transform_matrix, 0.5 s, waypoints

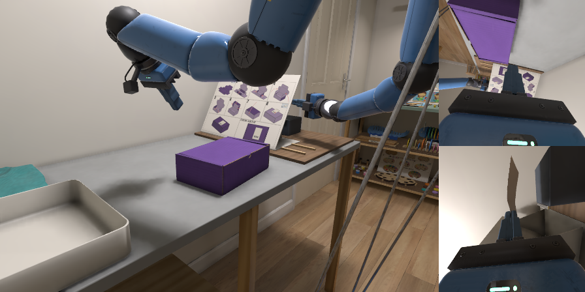R 511 -474 169, 95 -32 4, 3 -3 -100, 0. L 549 139 217, 5 -61 -79, 100 8 0, 0. Base. Camera -21 600 311, 64 -71 -28, -74 -67 0
right matrix: -0.324 0.032 0.945 0.511 -0.946 -0.033 -0.323 -0.474 0.021 -0.999 0.041 0.169; gripper: 0.000
left matrix: -0.064 0.997 0.050 0.549 0.787 0.081 -0.612 0.139 -0.614 0.000 -0.790 0.217; gripper: 0.000
base: 0.000 0.000 0.000

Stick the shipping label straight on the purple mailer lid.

right matrix: 0.191 -0.090 0.977 0.363 -0.978 0.069 0.198 -0.421 -0.085 -0.994 -0.075 0.121
left matrix: -0.064 0.997 0.050 0.550 0.787 0.081 -0.612 0.138 -0.614 0.000 -0.790 0.216
